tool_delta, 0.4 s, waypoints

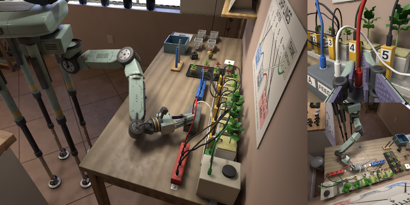R 154 651 695, 95 1 30, 30 -3 -95, 10. Base. Camera 724, -1 63 78, 100 1 0

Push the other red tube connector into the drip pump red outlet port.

R500500500500497501510 B500500500
